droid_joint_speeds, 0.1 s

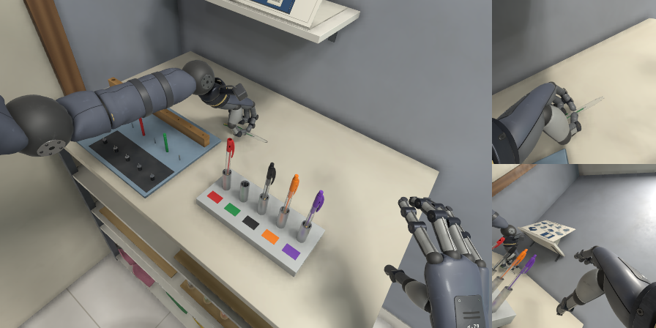R joints 11 61 -39 94 26 38 30, 542 -253 180, 67 60 -43, 32 29 90, 96, tips 15 -12 123, 21 106 124, 4 106 125, -13 107 122, -28 104 102. L joints 44 10 -22 48 32 -50 10, 721 158 28, -1 -29 -96, -100 2 0, 0, tips 18 -36 106, 19 -55 108, 6 -44 65, -10 -43 58, -22 -41 53. Torso joints 816. Base. Camera 214 -182 553, 58 38 -72, 61 -79 8

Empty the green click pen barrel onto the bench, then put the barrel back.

[0.00, 0.00, 0.00, 0.01, 0.00, -0.01, 0.00, 0.00, 0.000, 0.000, 0.000, 0.000, 0.000, 0.000, 0.000, 0.000, 0.000, 0.000, 0.000, 0.000, 0.000, 0.000, 0.000, 0.02, -0.01, 0.00, -0.07, 0.03, 0.04, -0.04, 1.00, 0.000, 0.000, 0.000, 0.000, 0.000, 0.000, 0.000, 0.000, 0.000, 0.000, 0.000, 0.000, 0.000, 0.000, 0.000, 0.000, 0.000, 0.000, 0.00]
